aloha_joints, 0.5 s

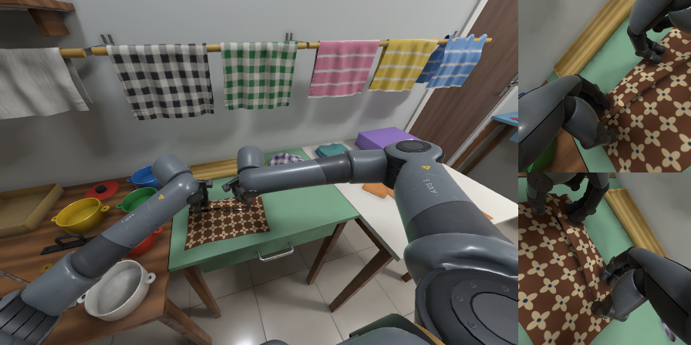R joints 72 59 -81 114 60 -67 58, 559 -102 821, -21 -16 -97, 93 29 -25, 39, tips 17 19 124, 26 74 125, 6 75 125, -13 40 67. L joints 45 35 -47 106 41 -88 47, 574 54 825, -22 6 -97, -94 24 23, 40, tips 17 -19 124, 26 -75 125, 6 -75 124, -13 -40 67. Torso joints 556. Base. Head -17 40. Camera 131 -25 1321, 73 -23 -64, -30 -95 0
[0.789, 0.611, -0.819, 1.842, 0.716, -1.543, 0.820, 0.41, 0.017, -0.019, 0.124, 0.026, -0.075, 0.125, 0.006, -0.075, 0.124, -0.013, -0.040, 0.067, 1.255, 1.038, -1.416, 1.996, 1.046, -1.167, 1.011, 0.41, 0.017, 0.019, 0.124, 0.026, 0.074, 0.125, 0.006, 0.075, 0.125, -0.013, 0.040, 0.067, 0.556, 0.000, 0.000, 0.000, -0.302, 0.699]

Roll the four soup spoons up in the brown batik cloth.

[0.772, 0.621, -0.817, 1.881, 0.711, -1.559, 0.834, 0.42, 0.017, -0.018, 0.124, 0.026, -0.075, 0.125, 0.006, -0.075, 0.124, -0.013, -0.040, 0.066, 1.248, 1.056, -1.413, 2.035, 1.037, -1.175, 1.029, 0.41, 0.017, 0.019, 0.124, 0.027, 0.074, 0.125, 0.006, 0.075, 0.125, -0.013, 0.040, 0.067, 0.556, 0.000, 0.000, 0.000, -0.302, 0.699]
